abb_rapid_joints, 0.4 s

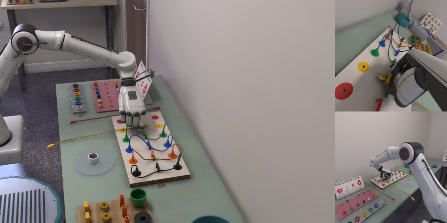R joints 5 30 83 -63 82 78, 683 -182 22, 0 0 -100, -1 -100 0, 0, tips 25 57 155, 27 74 157, 9 64 89, -14 61 79, -31 59 72. Torso joints 333. Base. Camera 387 -1562 1002, 25 81 -53, 96 -27 4
MoveAbsJ [4.6,30.0,83.2,-63.4,81.8,77.9], vmax, fine, tool0;
g_MoveTo 0.0;
Set_thumb [25.1,56.9,154.7];
Set_index [27.1,73.7,156.8];
Set_middle [9.5,64.3,88.8];
Set_ring [-14.2,60.9,79.3];
Set_little [-31.2,59.2,72.3];
Set_torso [333.1];
Set_base [0.0,0.0,0.0];

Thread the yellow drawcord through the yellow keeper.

MoveAbsJ [4.7,30.0,83.3,-63.4,81.7,78.0], vmax, fine, tool0;
Set_thumb [25.1,60.9,152.7];
Set_index [27.1,69.7,154.8];
Set_middle [9.5,64.1,89.2];
Set_ring [-14.3,61.0,79.1];
Set_little [-30.3,58.5,72.5];
Set_base [0.1,-0.2,0.0];
